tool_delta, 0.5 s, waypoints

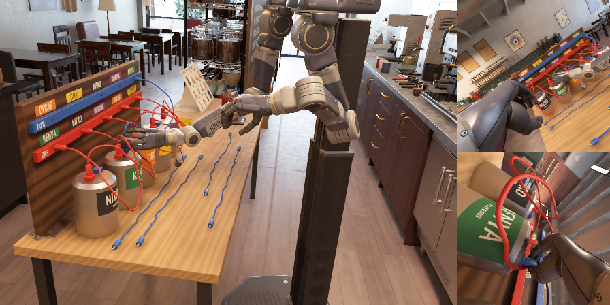R -345 504 1304, -99 5 14, -14 -19 -97, 10, tips 11 36 123, 21 60 126, 5 62 127, -14 56 123, -28 53 109. L 35 336 1025, -41 88 26, 82 47 -31, 27, tips 15 -26 124, 21 -67 125, 4 -68 125, -13 -68 121, -27 -70 109. Base. Camera 734, 2 37 93, 100 -4 0

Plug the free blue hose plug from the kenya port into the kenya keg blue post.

R499500500500500500490t511545471i499472486m500482491r502490496 L499497502500500500501t500500500m500500500r500500500l500500500 B500500500
